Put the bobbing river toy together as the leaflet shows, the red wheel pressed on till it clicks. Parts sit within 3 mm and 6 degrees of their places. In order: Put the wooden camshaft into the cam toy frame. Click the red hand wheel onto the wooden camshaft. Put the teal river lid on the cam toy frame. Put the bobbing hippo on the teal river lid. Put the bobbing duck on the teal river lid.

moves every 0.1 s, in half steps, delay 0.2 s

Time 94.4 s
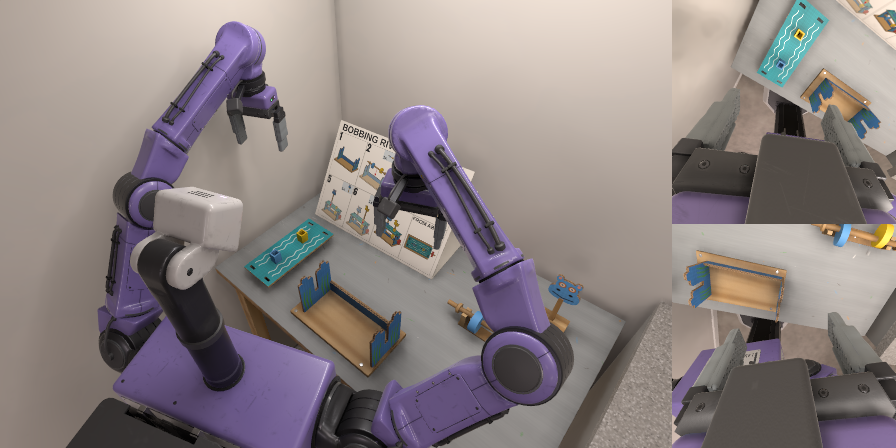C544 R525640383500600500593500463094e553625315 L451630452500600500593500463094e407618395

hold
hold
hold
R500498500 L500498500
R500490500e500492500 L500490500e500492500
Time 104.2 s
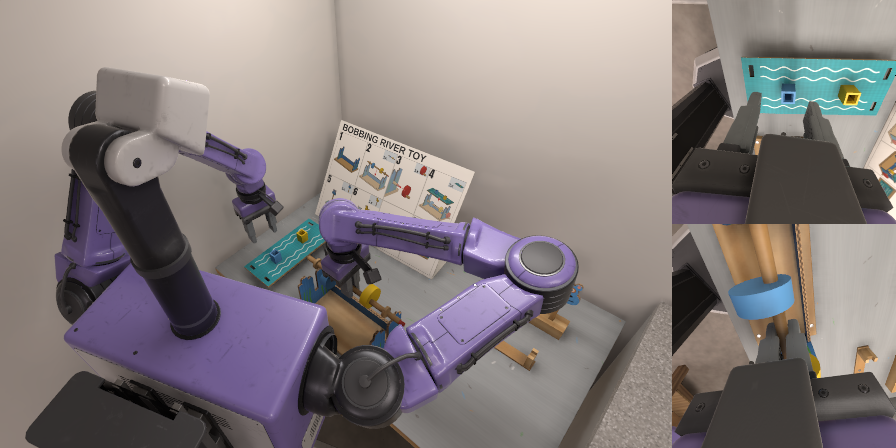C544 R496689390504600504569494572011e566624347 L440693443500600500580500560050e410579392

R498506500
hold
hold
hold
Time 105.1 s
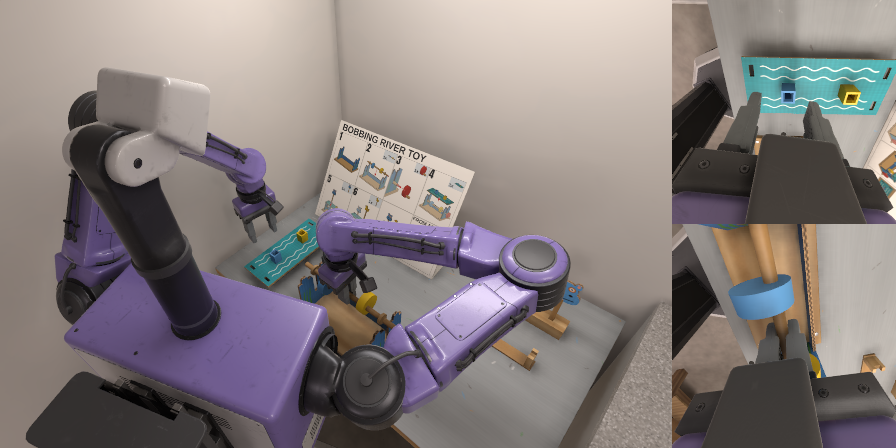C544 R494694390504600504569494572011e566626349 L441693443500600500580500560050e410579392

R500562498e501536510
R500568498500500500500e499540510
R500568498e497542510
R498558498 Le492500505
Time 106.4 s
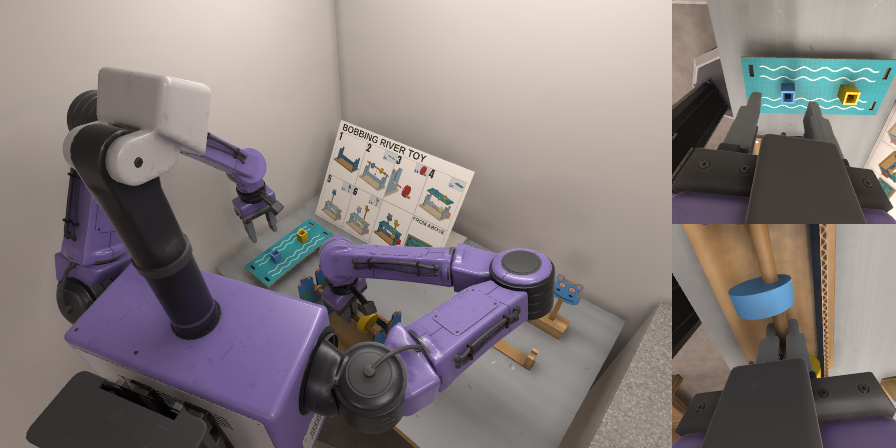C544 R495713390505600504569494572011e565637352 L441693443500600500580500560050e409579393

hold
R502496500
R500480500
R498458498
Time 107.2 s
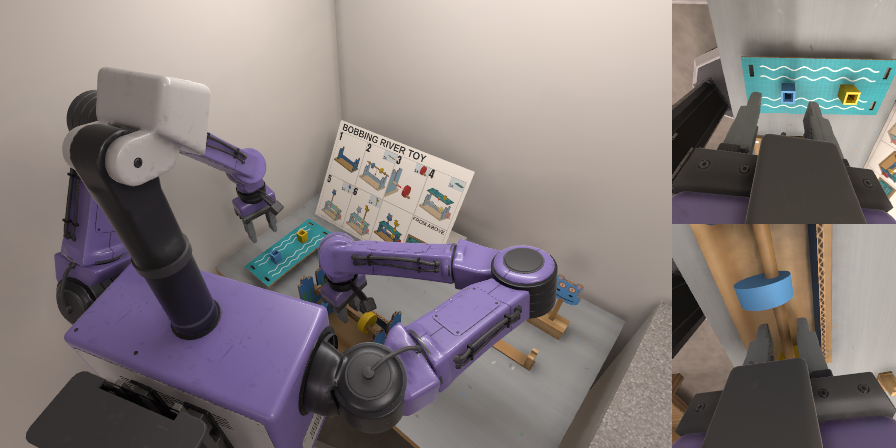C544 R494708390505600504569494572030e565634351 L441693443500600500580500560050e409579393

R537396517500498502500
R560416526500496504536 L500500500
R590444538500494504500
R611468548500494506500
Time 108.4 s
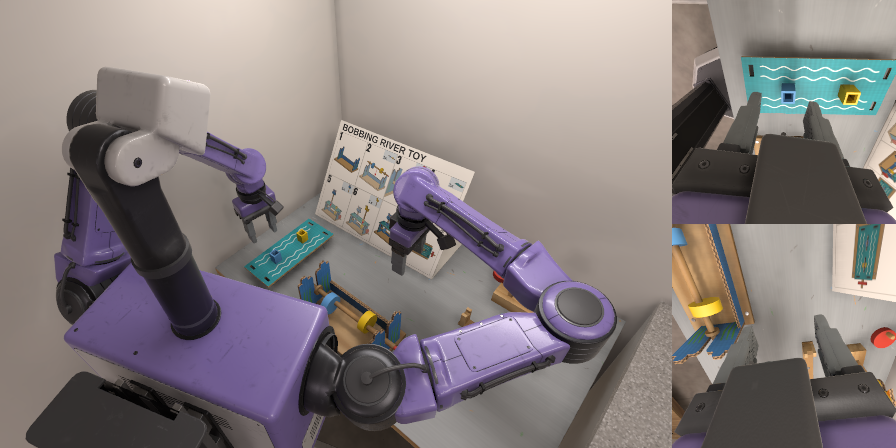C544 R532682407497600506564497577066e574631330 L441693443500600500580500560050e409579393

R638496560504492504500e496512522
R636496560504492504500e494514532
R636496562504494504500
R636498560504494506500
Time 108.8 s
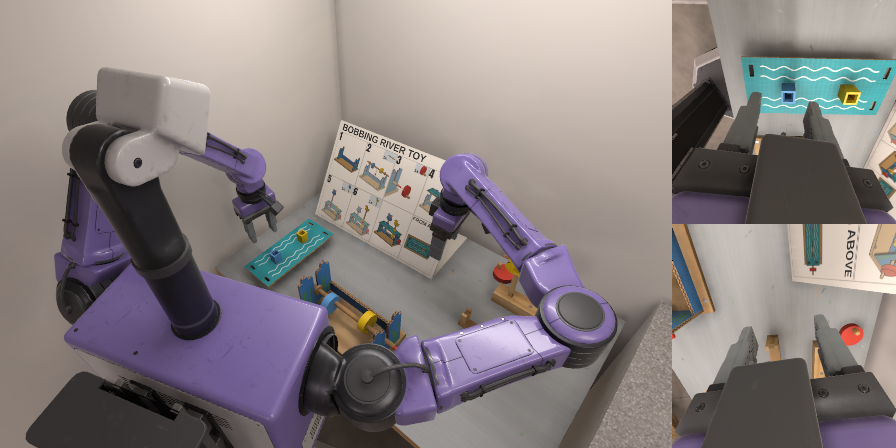C544 R553682416493600507561499579066e574632330 L441693443500600501580500560050e409579393

R632500555504494504500
R629510547502494504500
R618526530502494502500
R605546511502496502500
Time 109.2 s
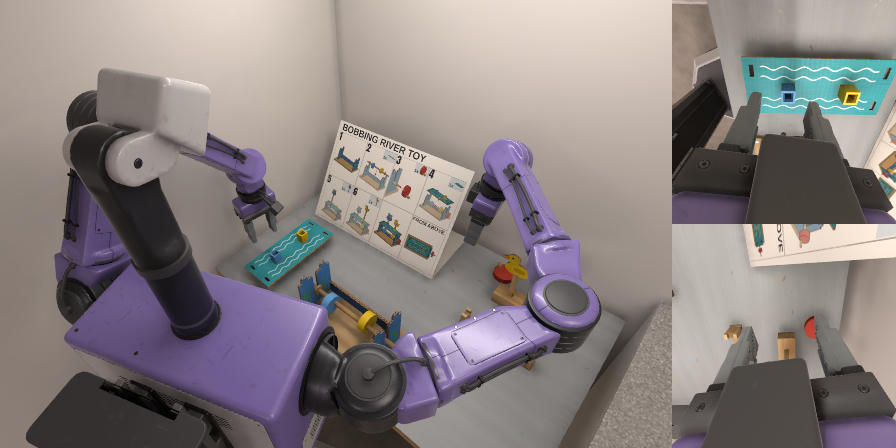C544 R574681425489599507558500582066e572634337 L441693443500600501580500560050e409579392

R587572488e495536512
R570590471e507540492
R550600467e509542483
R534598470e508540478
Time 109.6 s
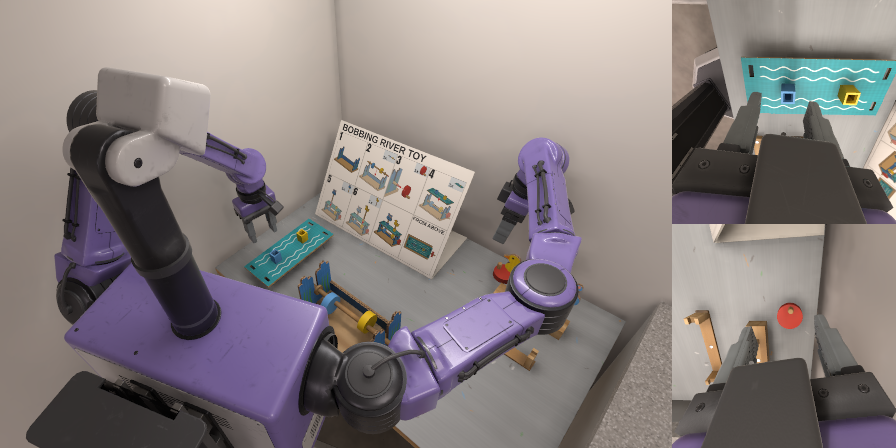C544 R591687428486599508555501583066e569636345 L441693443500600500580500560050e409579392

R517582483
R505564492
R500540498
hold
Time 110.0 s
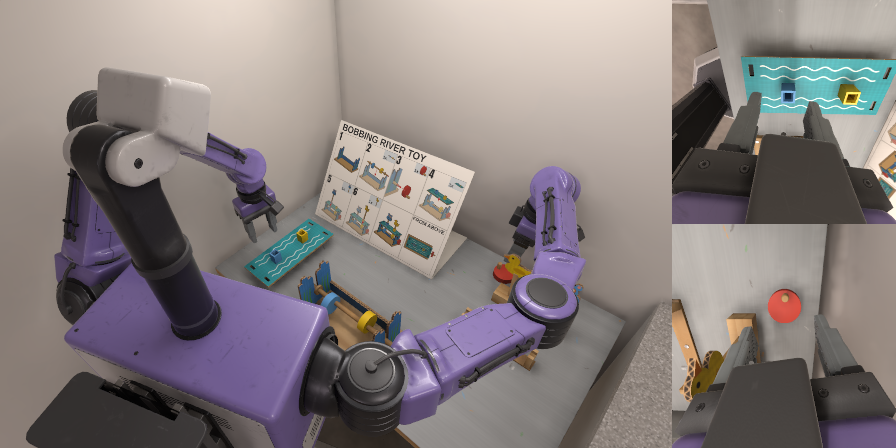C544 R598702423487599508556501583066e570643343 L441693443500600500580500560050e409579393

hold
hold
hold
R496522502
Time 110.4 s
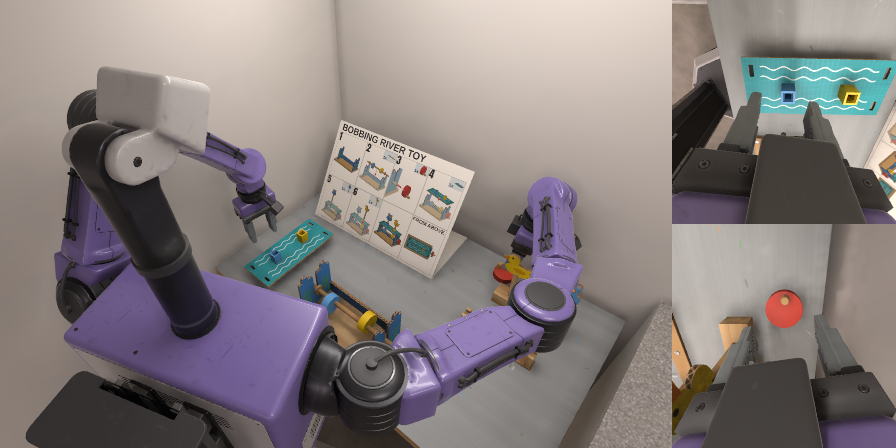C544 R598707423487599508556500583066e570644343 L441693443500600500580500560050e409579393

R494544506500498500500
R489570507
R489580507
R491574507502498500500
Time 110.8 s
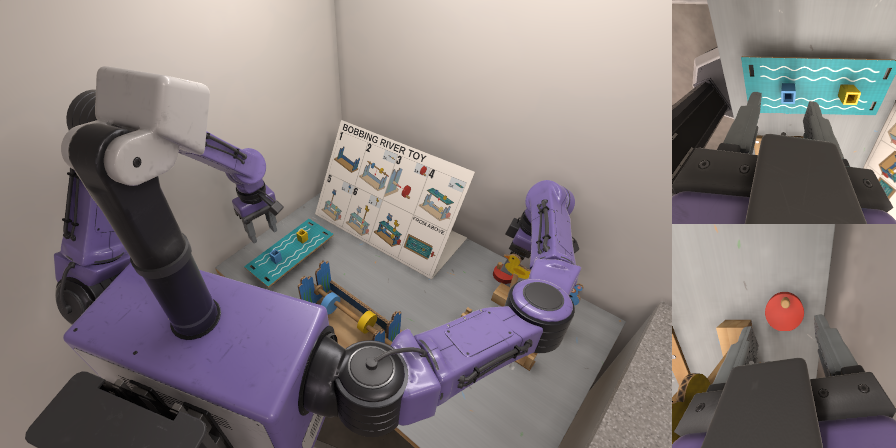C544 R598710423487599508555501583066e570645343 L441693443500600500580500560050e409579393

R492558503
R494534502
hold
hold
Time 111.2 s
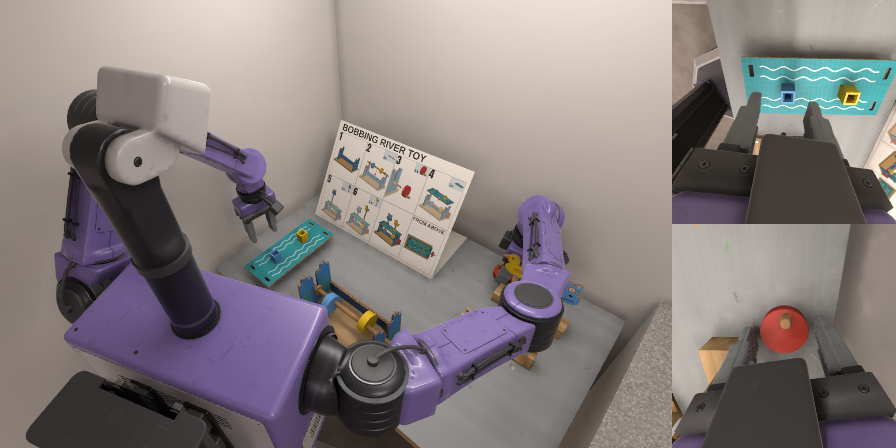C544 R596721424487599508554500584066e568649345 L441693443500600500580500560050e409579393

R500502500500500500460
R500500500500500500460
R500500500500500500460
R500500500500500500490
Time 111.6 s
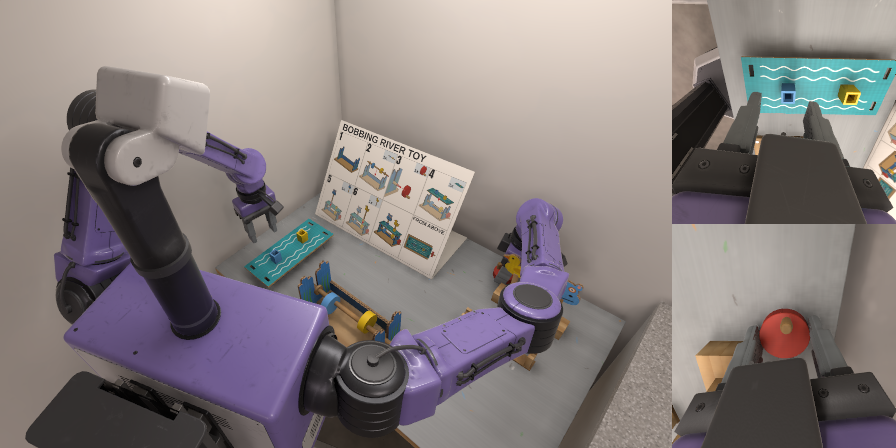C544 R596723424487599509554500584053e568650345 L441693443500600500580500560050e409579393

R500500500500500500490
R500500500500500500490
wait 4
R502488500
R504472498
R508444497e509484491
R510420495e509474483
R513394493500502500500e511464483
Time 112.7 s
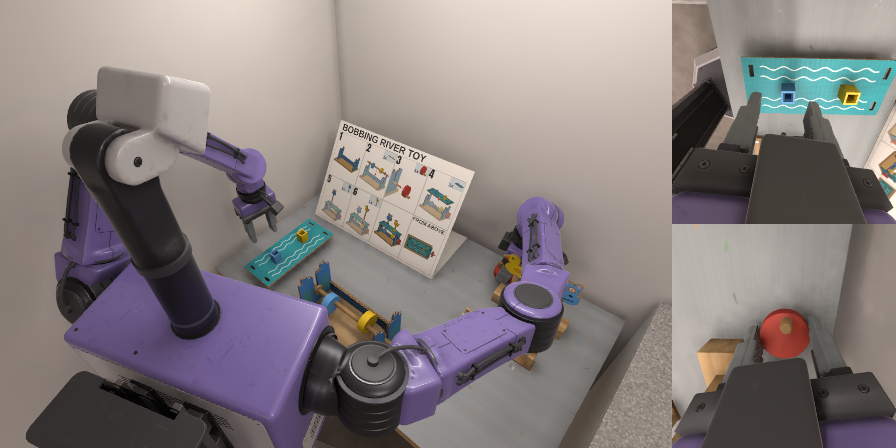C544 R596721424487599509554500584052e568650345 L441693443500600500580500560050e409579393

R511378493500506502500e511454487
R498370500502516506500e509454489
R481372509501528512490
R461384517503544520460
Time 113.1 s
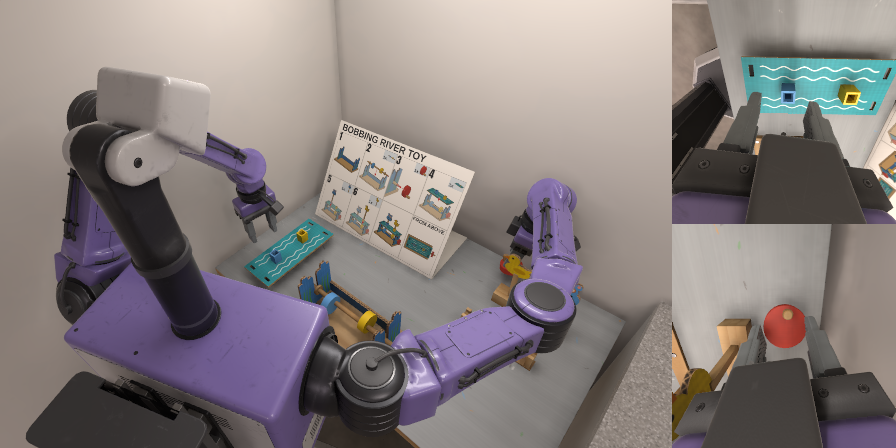C544 R598705423487599509556500583042e570645343 L441693443500600500580500560050e409579393

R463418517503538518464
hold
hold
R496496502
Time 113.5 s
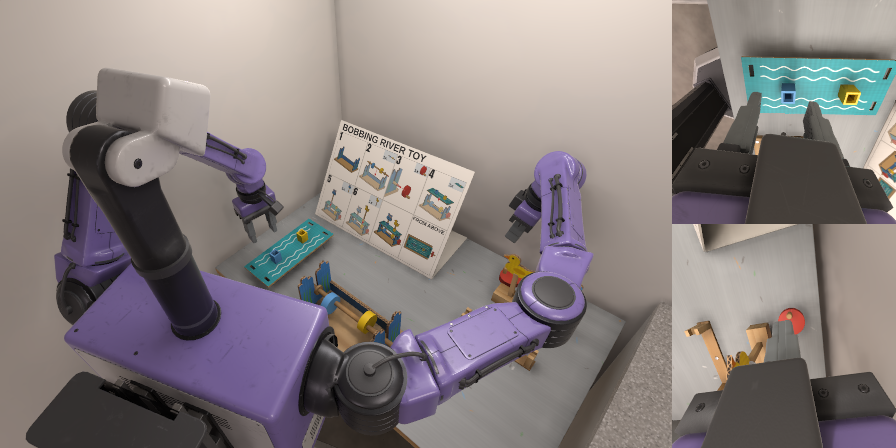C544 R594688425481597514570504571000e571638341 L440693443500600500580500560050e409579392

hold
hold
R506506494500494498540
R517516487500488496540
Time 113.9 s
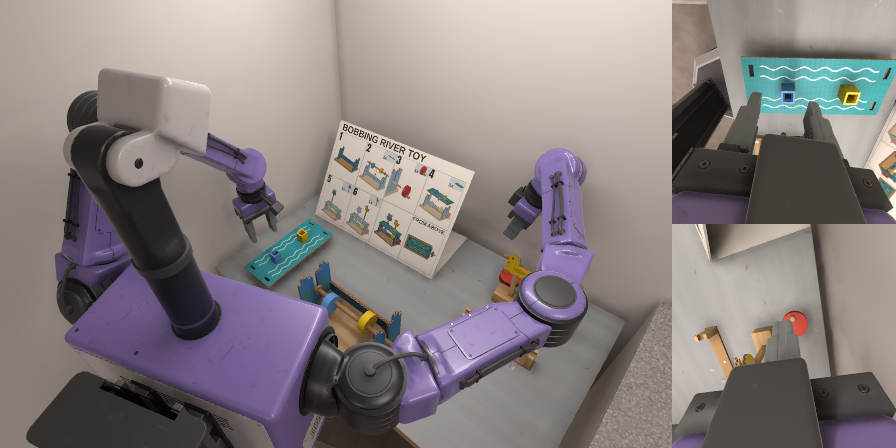C544 R593687426480597515572505569000e571637341 L441693443500600500580500560050e409579392

R532530476499480492540
R540542471499476490524
R542552469499472490500
R538562471499474490500
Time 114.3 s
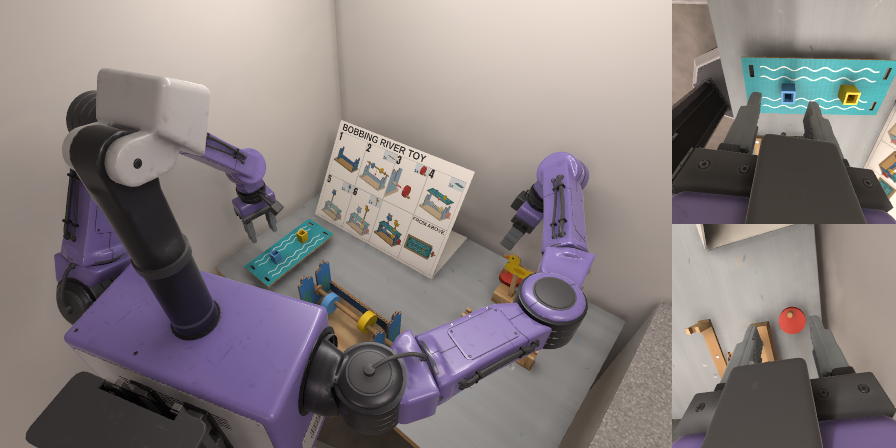C544 R595690424481597513567503574065e571638340 L441693443500600500580500560050e409579392

R528566478499478492500
R519566485499484492500
R508558495
R500546500
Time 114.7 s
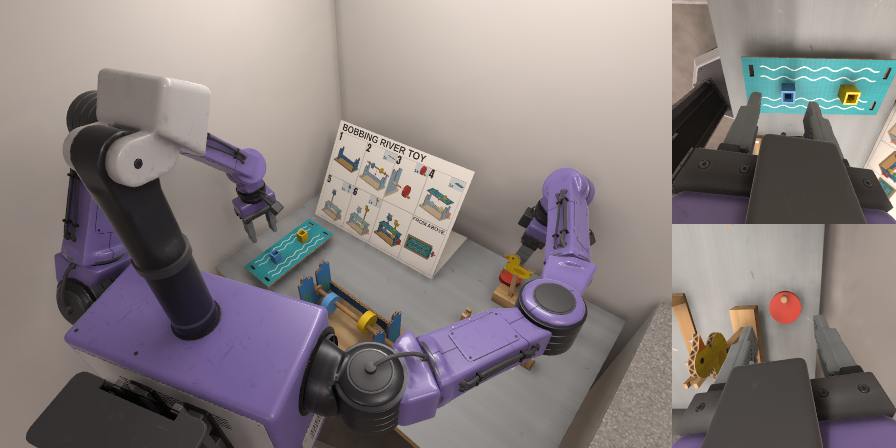C544 R601699420484598510557501582064e571641340 L441693443500600500580500560050e409579392

hold
R498514500
hold
hold
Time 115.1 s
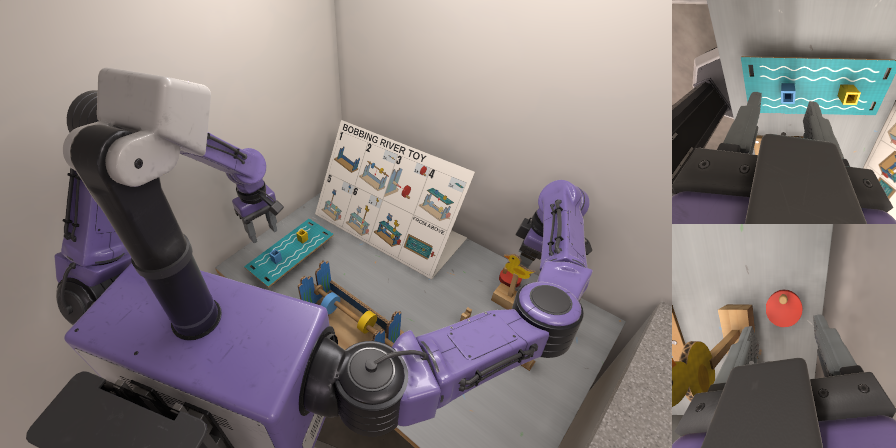C544 R601706419486599509555500584064e571643340 L441693443500600500580500560050e409579392

hold
R496522502
R494544504e497524510
R489570507
R487582509
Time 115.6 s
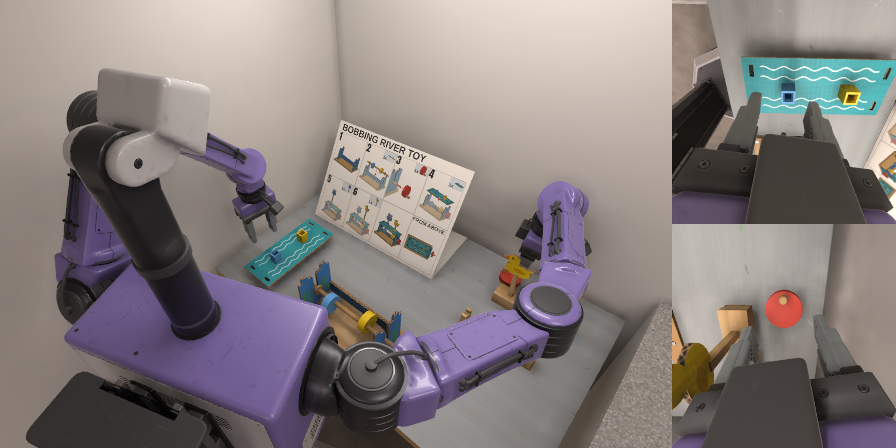C544 R601707419486599510555500584064e571644340 L441693443500600500580500560050e409579392

R489576507
R492560505
R494536502
hold
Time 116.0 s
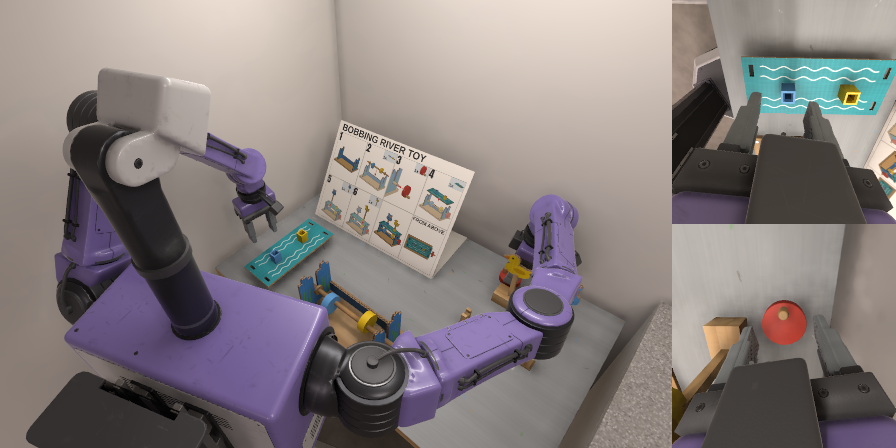C544 R600718421485599509555500584064e570649342 L441693443500600500580500560050e409579392

R498506500
R500502500500500500460
R500500500500500500460
R500500500500500500460
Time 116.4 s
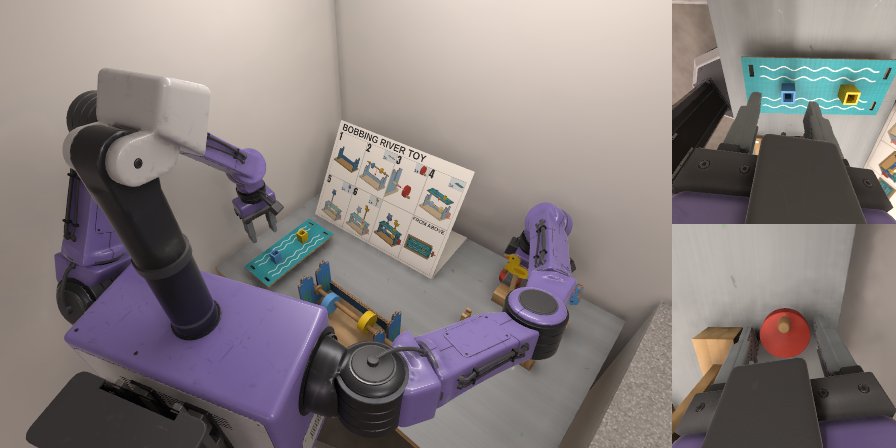C544 R599722421486599509555500584064e569650343 L441693443500600500580500560050e409579392

R500498500500500500490
R500498500500500500490
R500498500500500500490
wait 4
R502486498
R504470498
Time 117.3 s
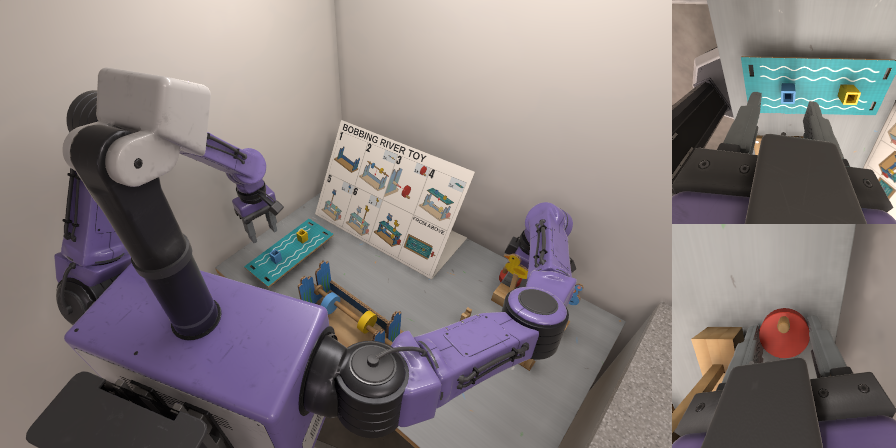C544 R599722421486599509555500584052e569650343 L441693443500600500580500560050e409579392

R508442495
R511416493
R513390491500502502500e509462481
R511374493500506504500e507460484
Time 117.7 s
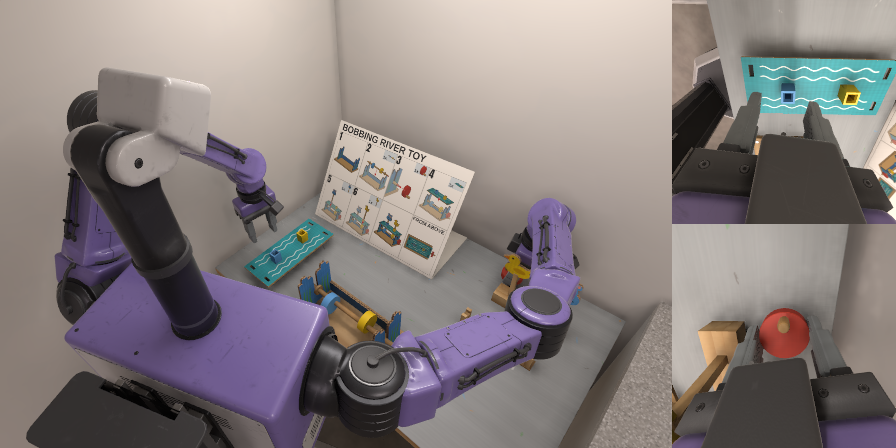C544 R600717421486599509555500584052e570649342 L441693443500600500580500560050e409579392

R498368502501516508500
R479368513501530514500
R452378529502550522500
R427390539502566530500
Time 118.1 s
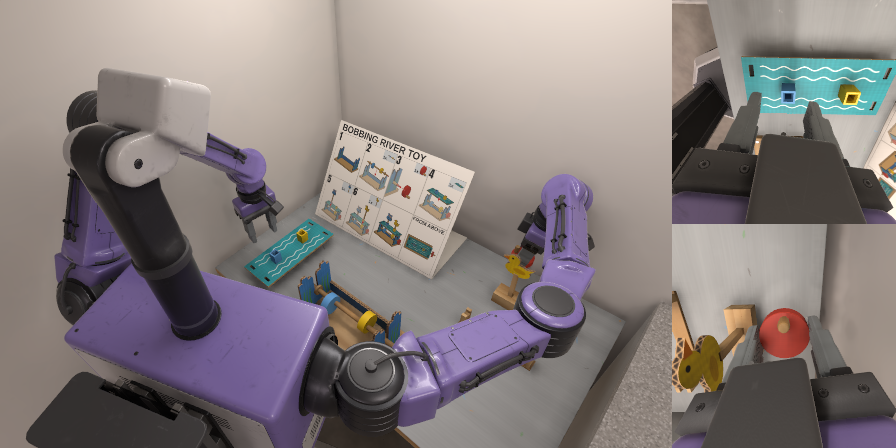C544 R601699420484598511558501581052e571643339 L441693443500600500580500560050e409579392

R409410534501578538500
R401430517499584544500e515488453
R397456487496588552500e524500421
R396478461494590556500
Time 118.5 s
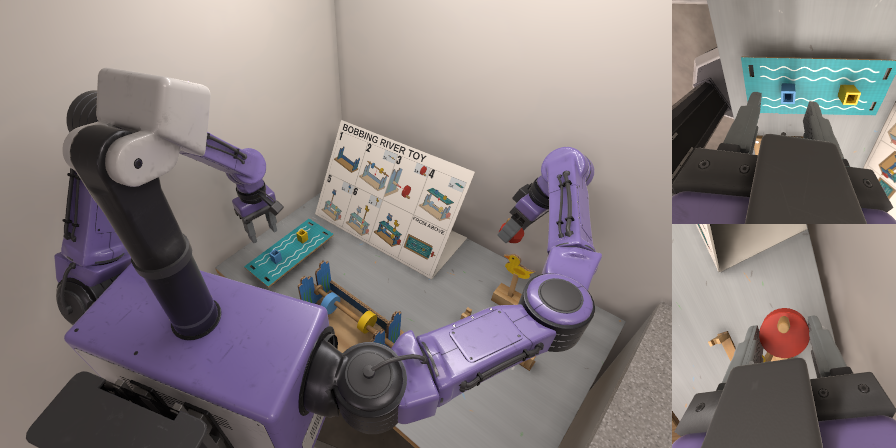C544 R591682425475595519582510557052e572636338 L440693443500600500580500560050e409579392

R396496439490590559500
R397506425488588563500
R402516415485586567500
R408524405481582569500
